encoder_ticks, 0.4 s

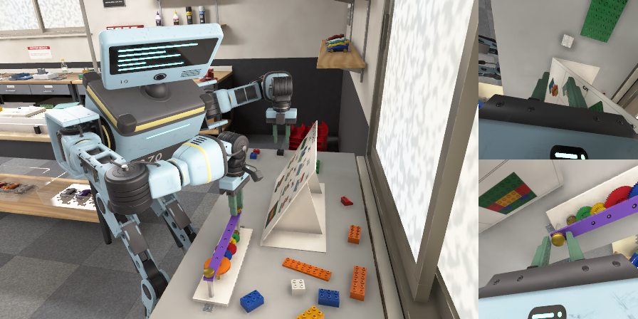R joints 117 9 -87 100 86 -93 -107, 436 31 94, 1 0 -100, 30 -95 0, 31. L joints 138 92 -90 134 -79 102 -17, 331 401 181, 0 0 -100, 87 50 0, 34. Torso joints 342. Base. Camera 1050 -571 638, -64 65 -41, 73 68 -5
3381,2155,1054,3188,3022,995,829,31,3623,3094,1020,3575,1152,3209,1858,34,342,0,0,2048

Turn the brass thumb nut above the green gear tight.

3370,2157,1062,3189,3013,989,1206,12,3622,3093,1019,3575,1151,3208,1858,34,343,0,0,2048
